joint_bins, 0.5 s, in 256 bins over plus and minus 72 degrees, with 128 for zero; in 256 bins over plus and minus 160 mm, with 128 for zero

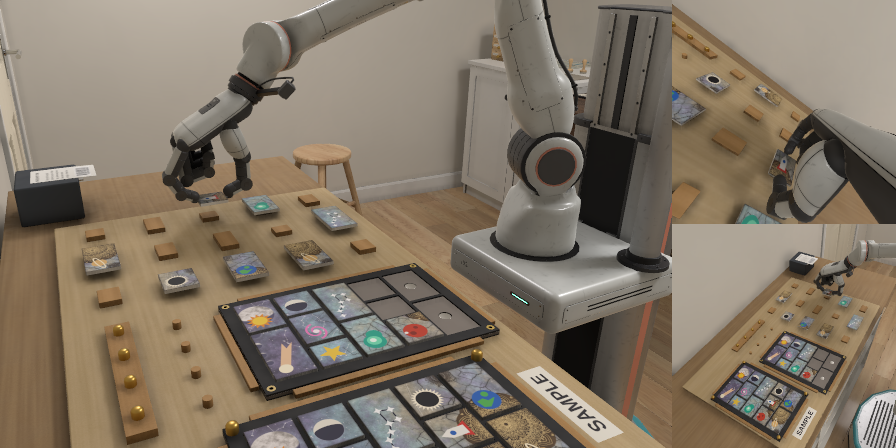R joints 25 12 102 15 39 -50, 652 -201 54, 1 0 -100, 100 -5 1, 25, tips 24 33 155, 24 97 157, 9 63 93, -14 59 83, -31 58 75. Torso joints 380. Base. Camera 910 820 442, -41 -82 -39, -89 45 0

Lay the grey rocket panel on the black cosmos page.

107 108 149 109 118 164 19 128 128 128 128 128 128 128 128 128 128 128 128 128 128 128 128 128 128 128
